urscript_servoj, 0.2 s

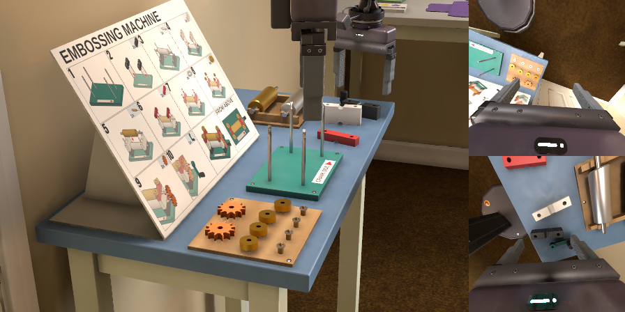R joints 104 49 -124 137 -67 -11 -65, 299 -178 69, 1 0 -100, 84 -54 1, 96. L joints -19 125 13 105 -71 29 120, 433 420 243, 0 0 -100, 0 100 0, 110. Torso joints 727. Base. Camera 470 1179 484, 6 -92 -39, -100 -6 -2
servoj([1.8099, 0.8544, -2.1696, 2.3848, -1.1649, -0.1947, -1.1258]) # right
rq_move(32) # right
servoj([-0.3277, 2.1878, 0.2188, 1.8306, -1.2382, 0.5142, 2.0904]) # left
rq_move(0) # left
set_torso([0.727])
set_base([0.000, 0.000, 0.0000])

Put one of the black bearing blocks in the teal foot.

servoj([1.8009, 0.8527, -2.1737, 2.3776, -1.1588, -0.2030, -1.1325]) # right
